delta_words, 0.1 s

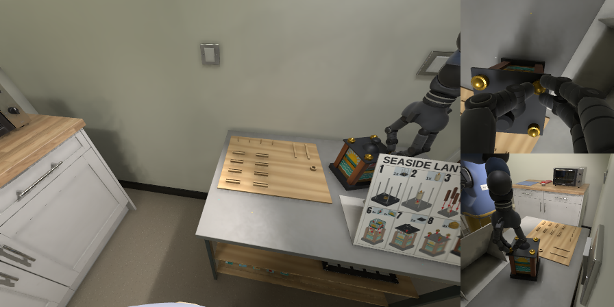R 581 420 474, 0 100 1, 17 1 -99, 7, tips 0 -16 175, 15 13 176, -15 13 177. Base. Camera 611, 0 68 74, 100 1 0

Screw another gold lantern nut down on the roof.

R down 2 tipnear 1 cw 24 close 1t500500500i500500500m500499500 B500500500
